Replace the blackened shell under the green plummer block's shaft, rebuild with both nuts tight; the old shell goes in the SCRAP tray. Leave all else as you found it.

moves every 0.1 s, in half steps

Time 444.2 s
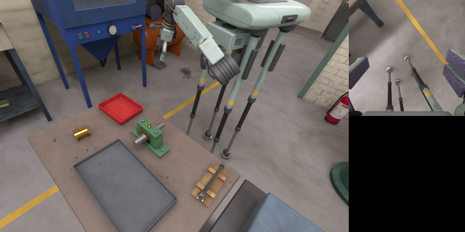C543 R489603487479596516491481598120e555582414

hold
B503499500
B512496500
B525492500
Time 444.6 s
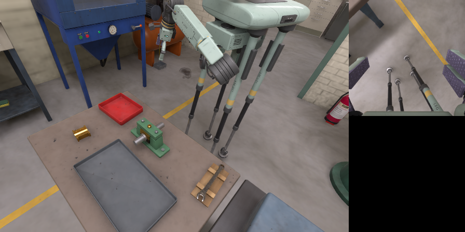C543 R487602486479596516491482598120e553582414

B537488500
B547484500
B555481500
B560480500
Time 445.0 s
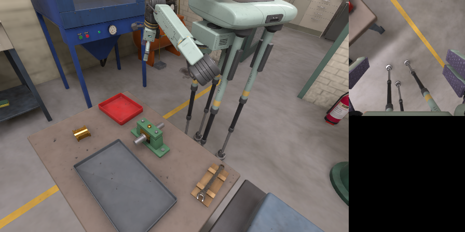C543 R466603482479596516491482598120e534582410

B563479500
B563479500
B561479499
B556481499
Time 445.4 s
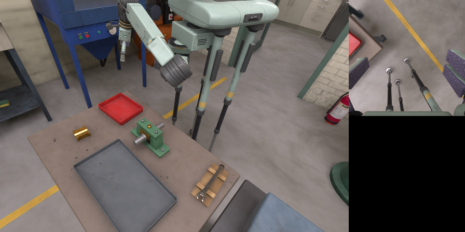C543 R439603476479596516491481598120e507582404

B548484500
B539488500
B527491500
B514495500
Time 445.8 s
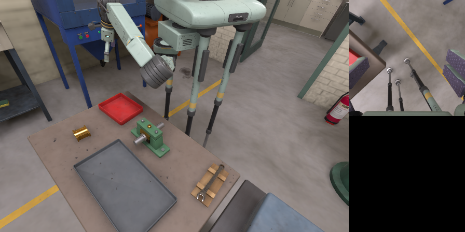C543 R423603473480597517491481598120e490582400

hold
hold
hold
hold
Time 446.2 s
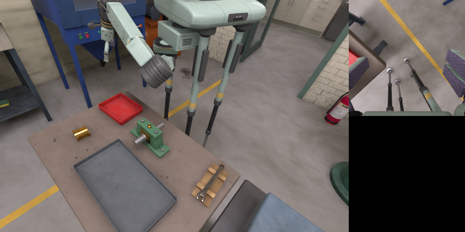C543 R423603473479596516491482598120e489582400

hold
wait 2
R503500500501502498500
R510496500503506492500e502496501
R519492501508514486500e505492504
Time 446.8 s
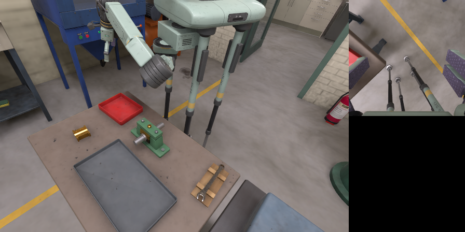C543 R425602473483597518493480598120e489582400

R529486504511522481500e509488504
R538476506518530476500e511486506
R545462506525538473500e512482507
R551446508534544470500e512480507
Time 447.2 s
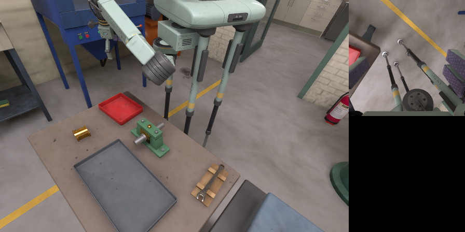C543 R433596474506594534512466593120e491579401

R550432507543546475500e514480508
R548416506551550481500e516478509
R544398500561552488500e517478510
R539388494566548494500e514476511
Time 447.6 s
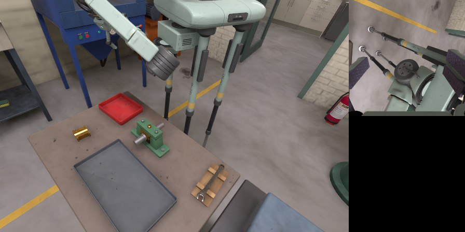C543 R443578475532574559535432565120e495575403

R532382487570544502500e514478511
R528382479570538509500e514480511
R523390472565532516500e514482511
R518398469563526519500e513484509
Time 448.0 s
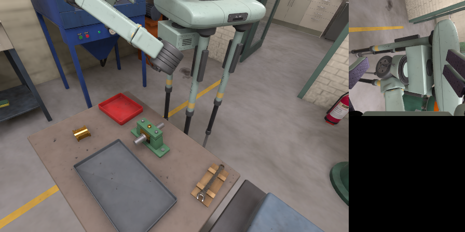C543 R448554470546544577553417516120e498571405

R515410469556520519500e510488507
R511428471544514518500e508490506
R509450477532510514500e506492505
R505472486520506507500e505496504
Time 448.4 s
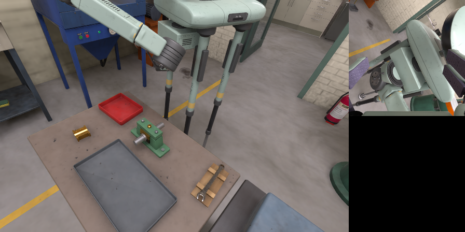C543 R450541464549526583562423487120e499568407

R502488494509502502500
hold
R502500501500500500500
hold
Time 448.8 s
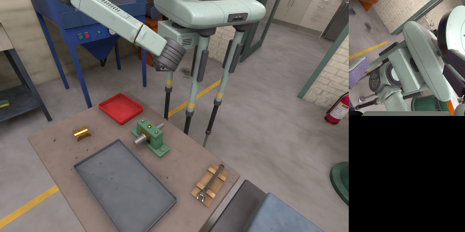C543 R451540464549524584563424485120e500568407

R500500500
hold
R501496498502500501500
R504490498505500504500e498510493
R508482496508500503500e496518489
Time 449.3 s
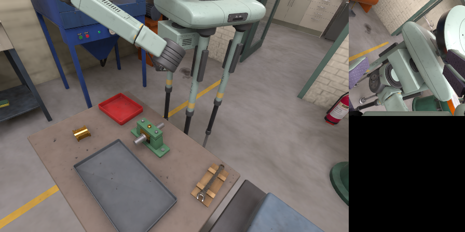C543 R451538464549523584564425483120e499569406

R513476492509500504500e493526485
R516472489512500507500e492532484
R522466484517500507500e491538481
R527460477520500507500e491546478
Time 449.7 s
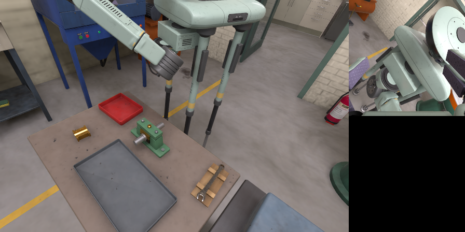C543 R455532461548517586567430477120e498575403

R535454469524500508500e488554476
R542452459527500507500e485560477
R549450447530502507500e482568477
R557450433534502508500e479574477
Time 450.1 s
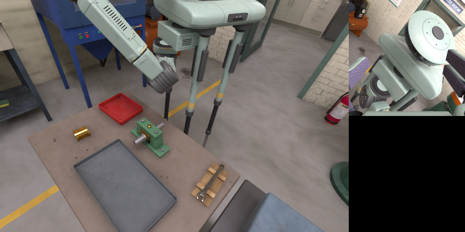C543 R464522452548503588571439464120e495586399

R565454419538504506500e475580479
R576462400539506504500e477586483
R592472379541510505500e477592488
R615488361541516508500e476594492
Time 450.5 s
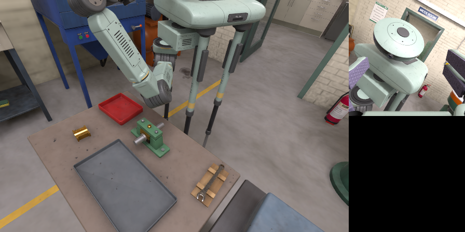C543 R481515429552481583571455446120e490603395

R632512358534520510500e474586495
R650536364525522516500e477574501
R661562383511522523500e478556503
R668584407493522530500e483528503
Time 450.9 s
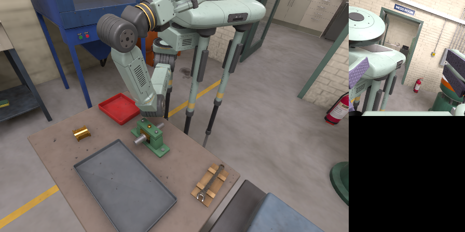C543 R513524403566478572567472431120e486618395

R669608426481518536500e489514502
R659622439475514541500e493498500
R650634449470510545500e493490500
R640638454465506544500e498478499
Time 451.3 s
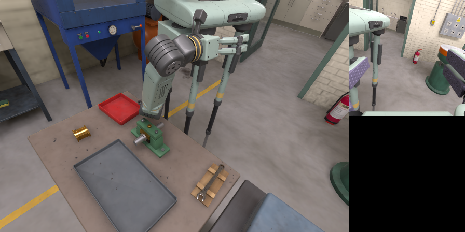C543 R545549390573510568568479430120e485620395

R626632456465504544500e503468500
R614624457466504542500e507458498
R603620454465504541500e510448500
R590614449464504538500e512440501
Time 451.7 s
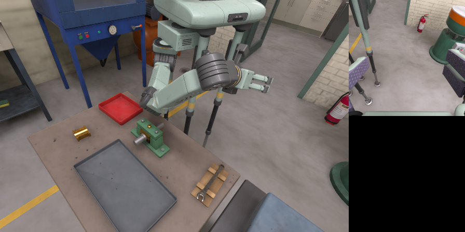C543 R568575381566545561573483434120e487612395

R573612442462506539500e516436502
R549604437461506536500e515440503
R528600431460506538500e516440505
R506588428463504537500e513440509
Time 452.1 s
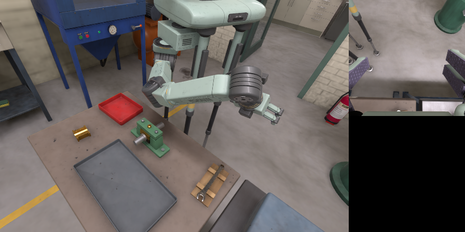C543 R577597367552573544575486435120e491601395

R487578423463504537500e512444511
R471566421464502536500e512450511
R459552425466502532500e507456510
R449542428469500532500e507456510
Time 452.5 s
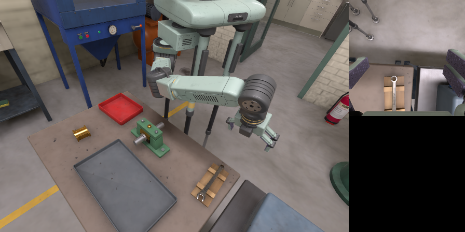C543 R570611351532592524577490437120e494591397

R444530434472500531500e510460510
R441518439475500531500e509466512
R442510445477502528500e504468511
R446504452481502523500e503472510
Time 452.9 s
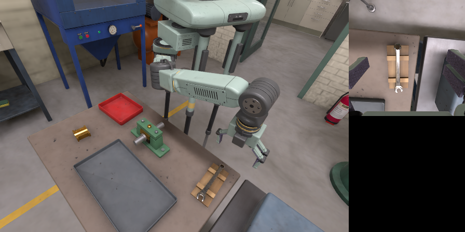C543 R558615339512599509578496438120e496584399

R450500460486500519500e503476510
R457496468488500516500
R468494476491500513500
R477496483493500510500
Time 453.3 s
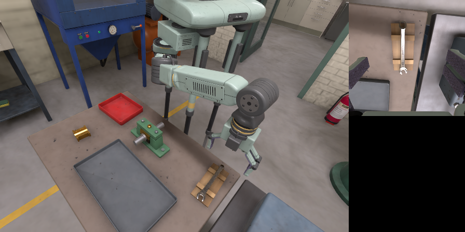C543 R550615333502600501579499438120e496581401

R487498491495500506500
hold
hold
hold
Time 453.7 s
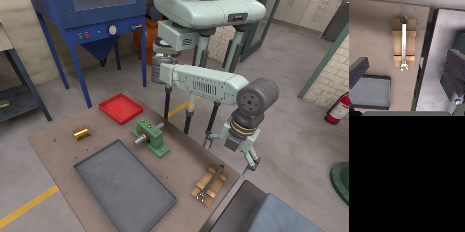C543 R549615332500600500579500438120e496580401

R497520500500500500460
R493542502500500500460
R490564503500500500460
R489572504501502498460
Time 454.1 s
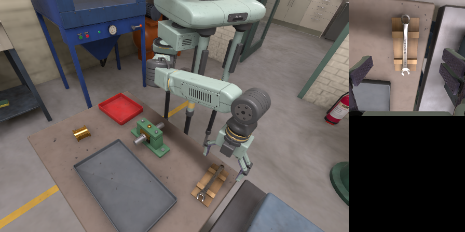C543 R547624333500600500579500438107e491583400

R492564504501502498460
R495546504500500500460
R498524503500500500460
R499508502500500500460
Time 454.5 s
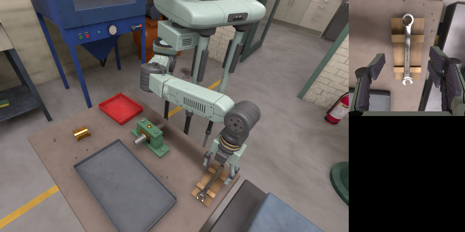C543 R546632333500600500578500438070e486587399

R498500499500500500467
hold
hold
hold
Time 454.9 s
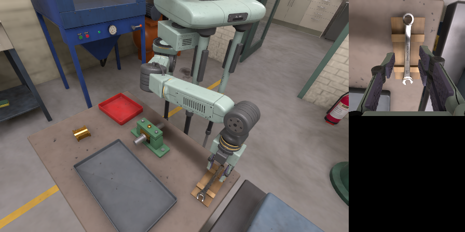C543 R546632333500600500578500438042e486587399

hold
R494518491500500500492
R489536482
R485548479
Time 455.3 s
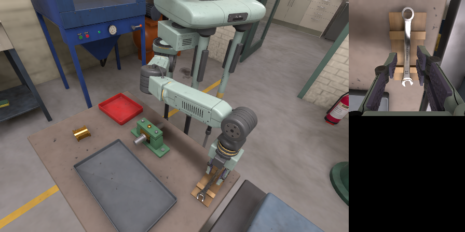C543 R545637331500600500578500438034e486589398

R489546484
R495538494
R498532499
R500520500
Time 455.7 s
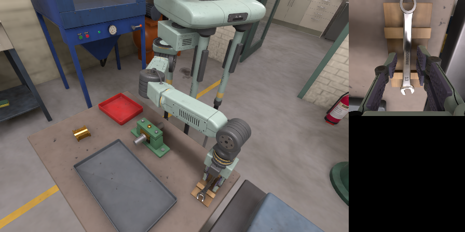C543 R544645330500600500578500438034e485593397

hold
R500500500
R500500500500500500466
hold
hold
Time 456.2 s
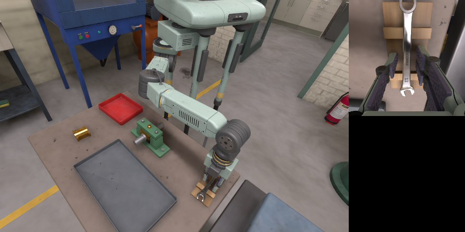C543 R544645330500600500578500438029e485594397

hold
hold
hold
hold
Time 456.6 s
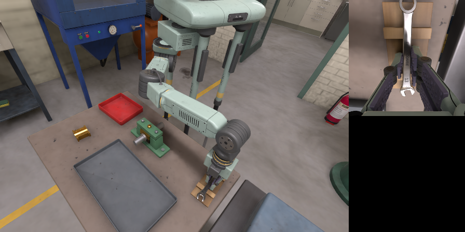C543 R544645330500600500578500438013e485594397

hold
hold
hold
R495478504500502500500
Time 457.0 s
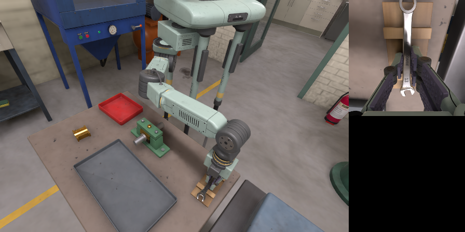C543 R544645330500600500578500438012e485594397

R486456512
R458446536498506499500
R433456560500510500500
R415462574501514498500e384464543
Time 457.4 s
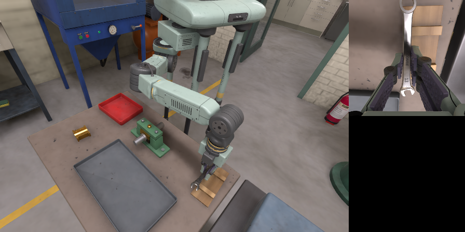C543 R536636336500600499576499435012e473588401

R412462579503514500500e390464551
R414464576503514500500e400468555
R421466571503514500500
R437474558503510500500
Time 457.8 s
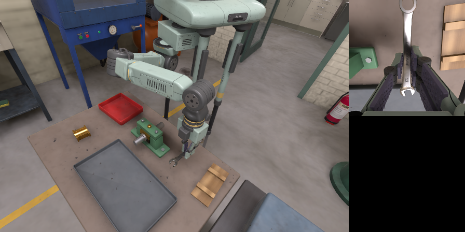C543 R519629352501600499569499428012e452582412

R456482542502506501500
R477490521502504501500
hold
hold
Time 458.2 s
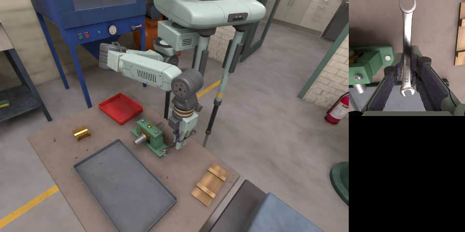C543 R513626357500600499566499425012e446580417

hold
hold
hold
R496480509
R489464524500502500500
